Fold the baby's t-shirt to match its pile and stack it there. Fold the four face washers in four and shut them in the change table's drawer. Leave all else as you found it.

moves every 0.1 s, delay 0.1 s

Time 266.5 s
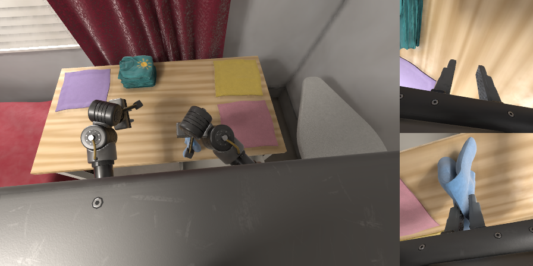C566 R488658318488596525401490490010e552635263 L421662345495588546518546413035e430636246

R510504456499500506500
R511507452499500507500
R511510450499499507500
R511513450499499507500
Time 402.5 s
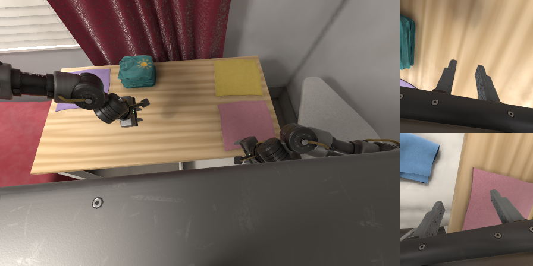C566 R540672307478593531452462579079e621608279 L431661345506591541511540409033e376560309

R502500509498506502500
hold
hold
hold
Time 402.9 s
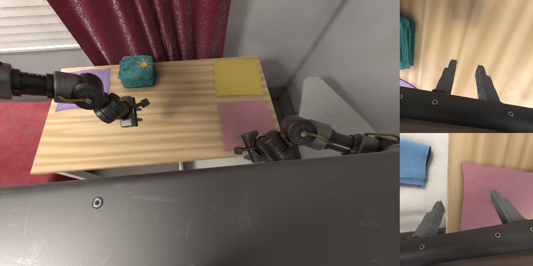C566 R541672312478593530461464585079e621607281 L431662345506591541511540409033e376560308

R501500507498504502500
R502500514497509503500
R503499518496511504500
R502500516496511504500
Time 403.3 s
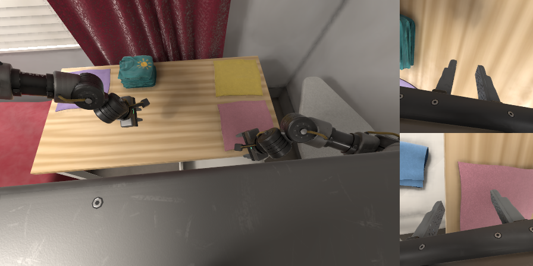C566 R541672314478593529467464587079e621606283 L431661345506591541511540409033e375560309

R503500517496511504500
R502500515496510503500
R502500516496509503500
R501500517495509503500
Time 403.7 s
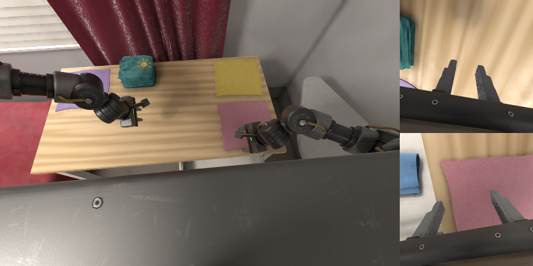C566 R542672321477593527482468593079e620605286 L431661345506591541511540409033e375560309

R502501517495509503500
R501502518495509502500
R502502518495509502500
R501502518496509503500
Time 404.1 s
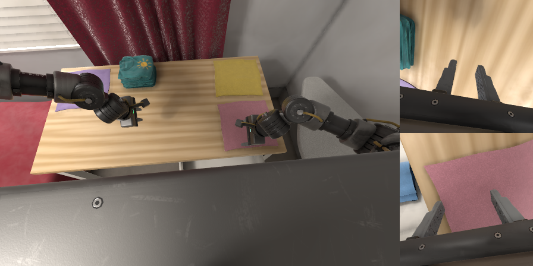C566 R543672328477594524495474597079e618604290 L431662345506591541511540409033e376560308

R502502517496509503500
R501503516495508503500
R501503516495508502500
R502503516495509502500
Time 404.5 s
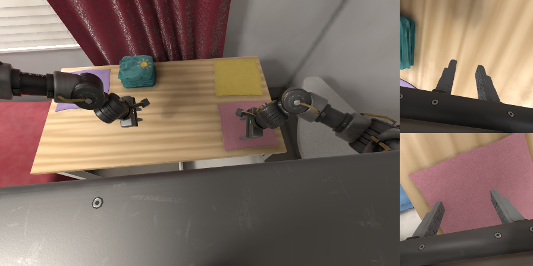C566 R543673335475595521508481598079e616604293 L431661345506591541511540409033e375560309

R501504514496509503500
R501504513496509503500
R501504512496509503500
R501503512495509502500
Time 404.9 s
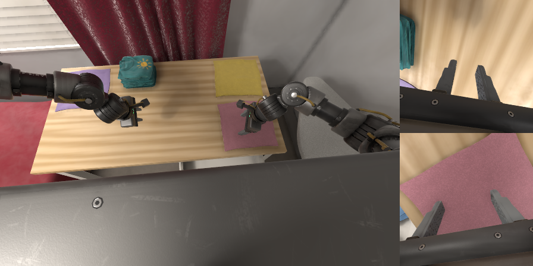C566 R544675341474595517521488597079e613604295 L431662345506591541511540409033e376560308

R501504509495509502500
R500504506495509503500
R500505504496509503500
R501505504496509502500
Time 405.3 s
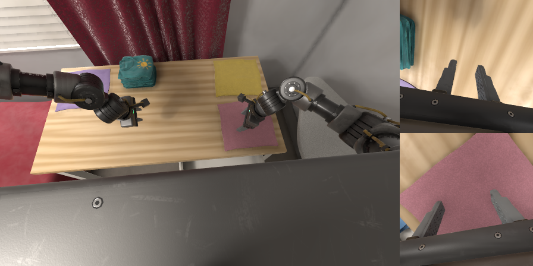C566 R544676345473595514534495594079e611604297 L431662345506591541511540409033e376560308

R501509502497506501500
R500513501
R500518500
R500519500
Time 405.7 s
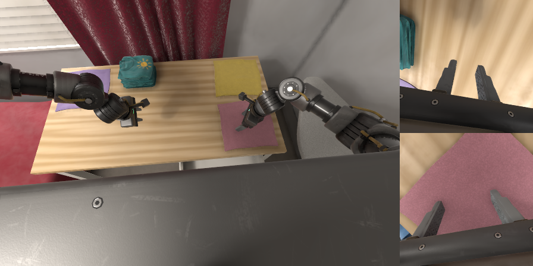C566 R544680346472595512541500591079e609606297 L431661345506591541511540409033e375560309

R500513500
hold
hold
hold
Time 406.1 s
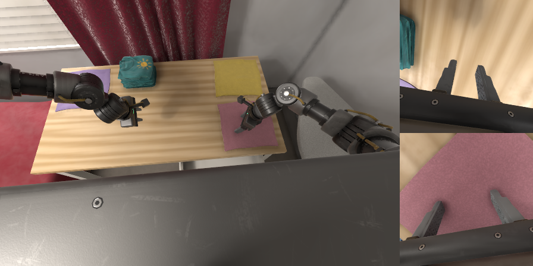C566 R544685346472595513541500591079e608607296 L431661345506591541511541409033e376560309

hold
R493501499
R485501498
R479501497
R477501497
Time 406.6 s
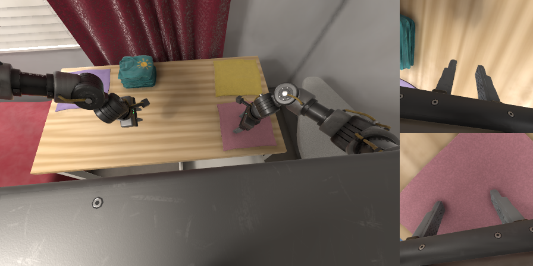C566 R542685346472595513541500591079e606608297 L431661345506591541511540409033e375560309

R475501497
R473501496
R471501496500500501500
R470501496
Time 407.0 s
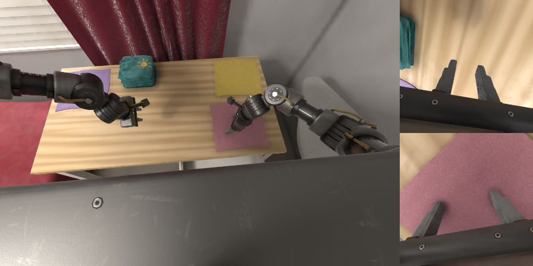C566 R532685344472595513541500591079e600611299 L431662345506591541511540409033e376560309

R469501496
R468501496501500501500
R466501496
R466501496
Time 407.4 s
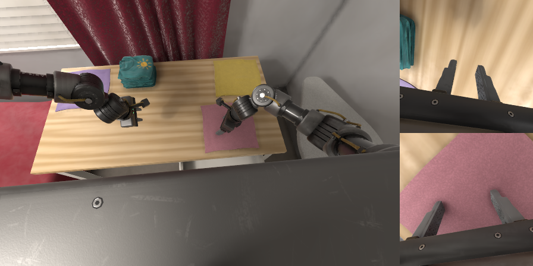C566 R520685343471595513542500591079e592613300 L431661345506591541511540409033e376560309

R465501496500500501500
R465501496
R465501495501500501500
R465501495501500501500
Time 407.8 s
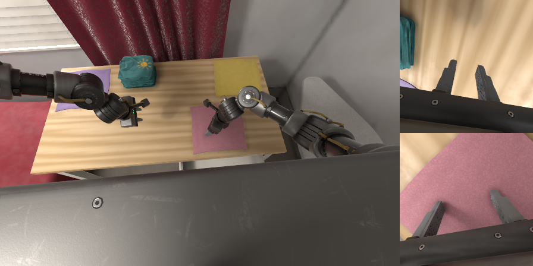C566 R507685342470594513542500591079e582616302 L431661345506591541511540409033e375560309

R465501495501500502500
R465501496
R466501496501500502500
R467501496
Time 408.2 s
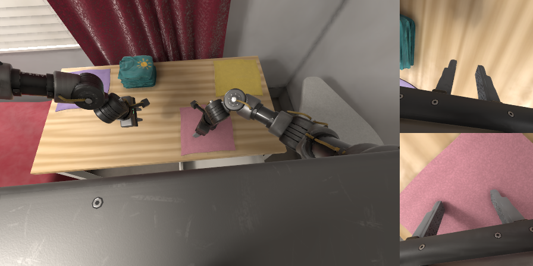C566 R493685340468594515542500591079e572618302 L431661345506591541511541409033e375560309

R468501496501500502500
R469500496
R471500496501499502500e480499503
R472501497
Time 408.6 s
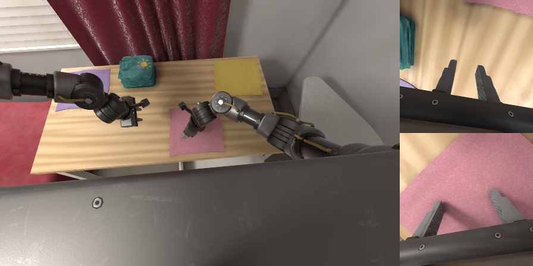C566 R481685338466593515542500591079e563619302 L431661345506591541511540409033e376560309

R475501497501500502500
R476501496
R478501497501500502500
R481501498
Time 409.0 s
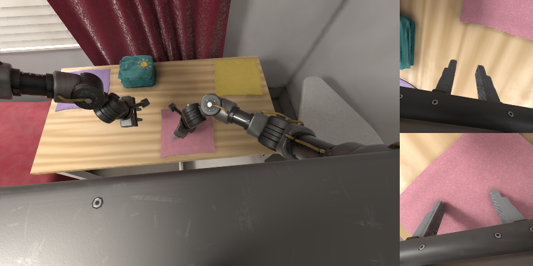C566 R471685337464592516541500591079e556618303 L431661345506591541511540409033e375560309

R488500498
R495501499
hold
hold
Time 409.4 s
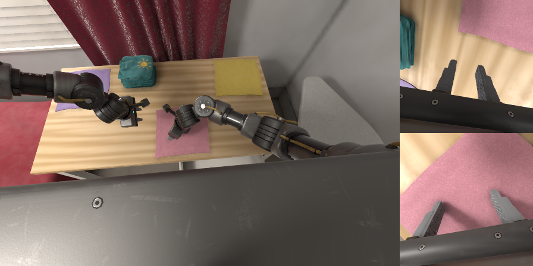C566 R466685337463592517541500591079e552618303 L431661345506591541511540409033e376560309

R500495500
R501489501500500500490
R509484508500497498490 L502502503497500501500
R518483515501493496483 L504503506493500501497
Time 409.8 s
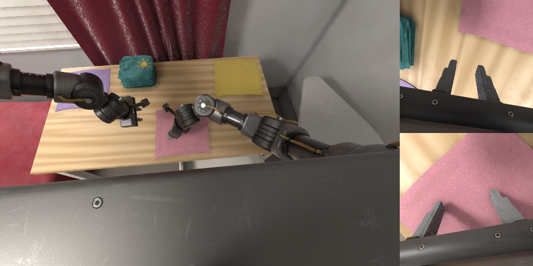C566 R465683337463591517541500591079e552618303 L431661345506591541511540409033e376559308

R523484520501491494500 L508505510491500500500
R524487521501491494485 L510508513491500500500
R522489521500492494500 L512510515491501501500
R521491521500492494491 L512511517491500501500
